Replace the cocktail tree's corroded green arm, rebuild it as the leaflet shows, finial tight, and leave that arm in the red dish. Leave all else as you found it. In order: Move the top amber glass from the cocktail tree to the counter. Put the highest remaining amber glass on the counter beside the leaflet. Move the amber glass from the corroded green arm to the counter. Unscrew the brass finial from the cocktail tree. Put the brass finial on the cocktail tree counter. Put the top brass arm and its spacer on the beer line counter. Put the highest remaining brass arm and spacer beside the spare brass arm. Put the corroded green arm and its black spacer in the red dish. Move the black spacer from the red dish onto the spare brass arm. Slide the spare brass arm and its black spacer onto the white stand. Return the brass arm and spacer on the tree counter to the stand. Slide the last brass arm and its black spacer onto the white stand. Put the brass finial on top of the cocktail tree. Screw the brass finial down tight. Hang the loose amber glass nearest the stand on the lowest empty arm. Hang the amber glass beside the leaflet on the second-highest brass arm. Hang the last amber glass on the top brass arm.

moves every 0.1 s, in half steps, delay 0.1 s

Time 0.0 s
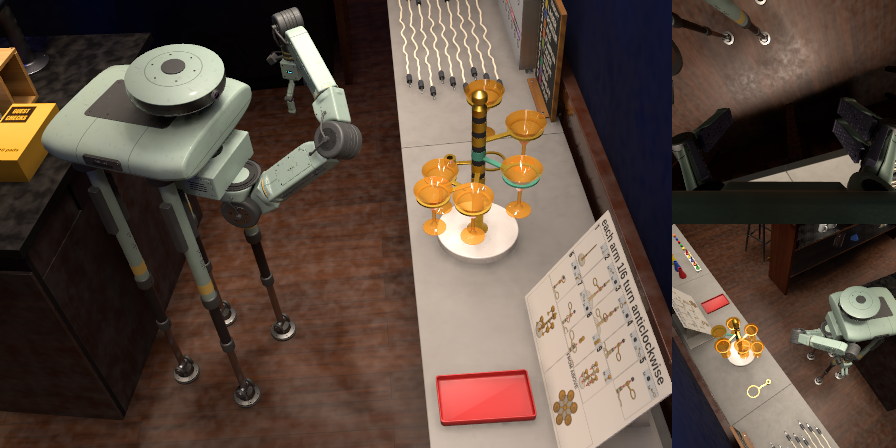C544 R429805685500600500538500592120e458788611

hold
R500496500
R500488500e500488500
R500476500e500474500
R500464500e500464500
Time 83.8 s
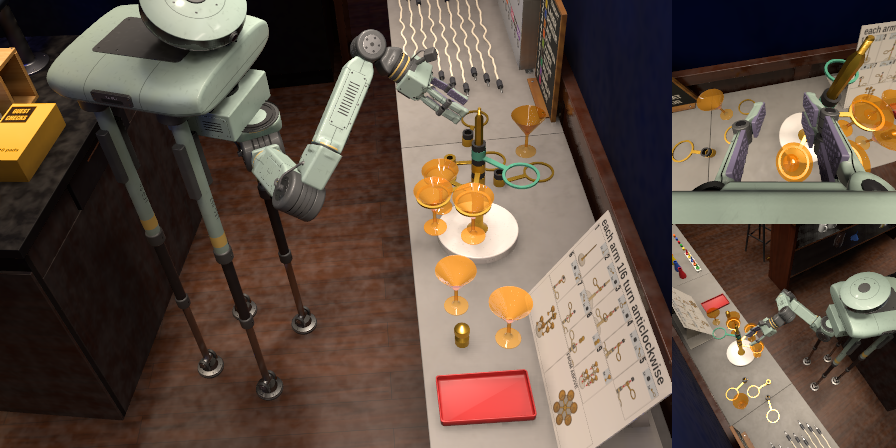C544 R531753585577562482477500403047e436773545

R513498419501500504500
R508500443
R507500463500502500500
hold
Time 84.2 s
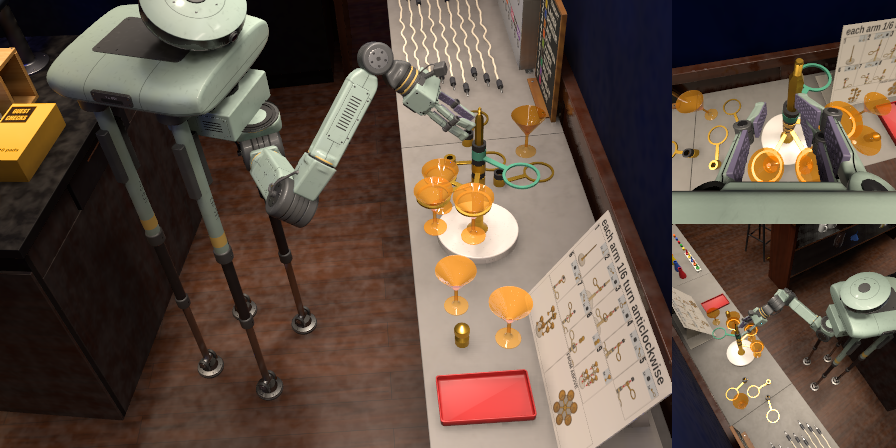C544 R533752569575564483477500403045e433776544

hold
hold
R500500500
R504508499
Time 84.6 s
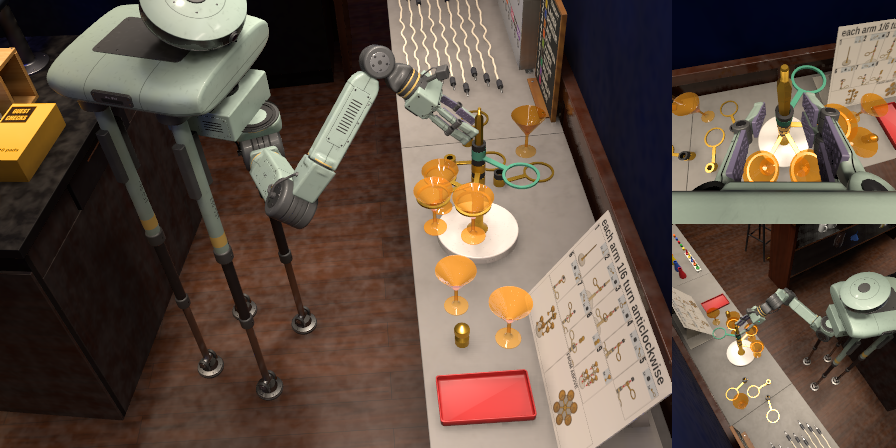C544 R533752569575564483477500403047e433776544

R512524496
R519540496
R524548495
R522546496
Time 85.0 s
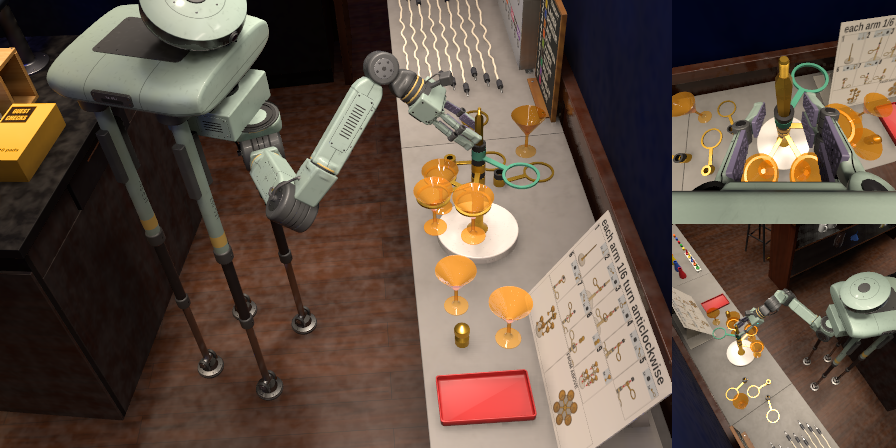C544 R536758568575564482477500403047e433780543

R519538496
R512526496e506522498
hold
hold
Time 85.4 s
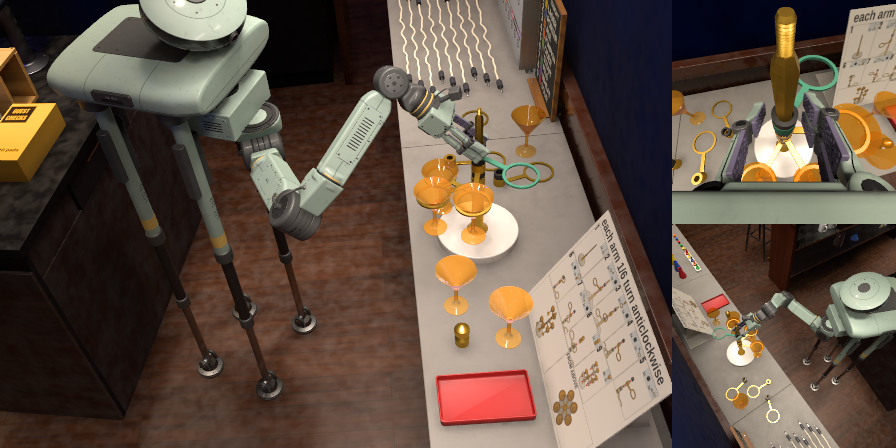C544 R540766567575564482477500403047e434785542

hold
R500500500
R500500500500500500460
R500500500500500500460
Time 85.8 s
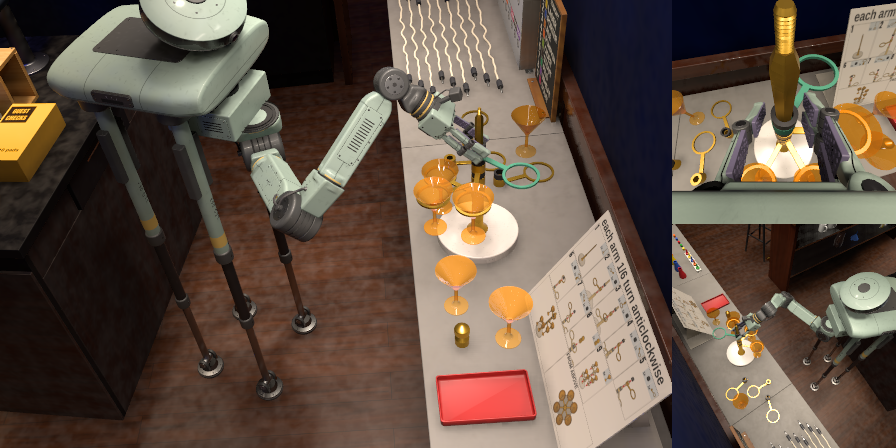C544 R540766567575564482477500403047e434784542

R500500500500500500460
R500500500500500500460
R500500500500500500464
hold
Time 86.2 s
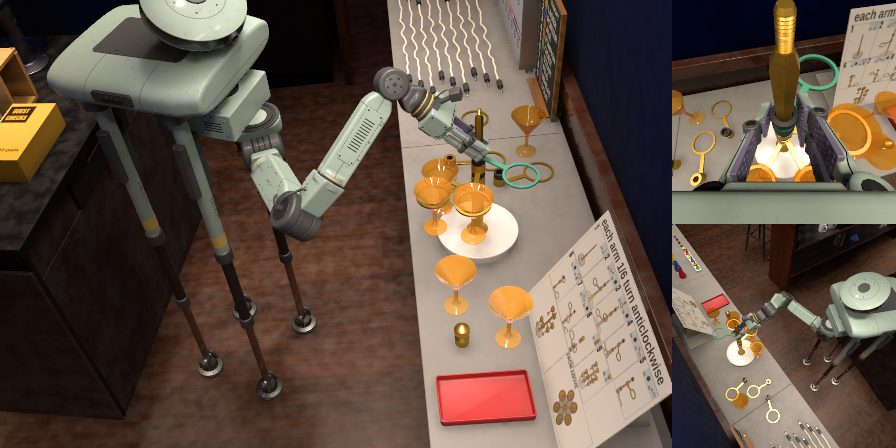C544 R540766567575564482477500403029e434784542

hold
hold
R500492500
R500478500
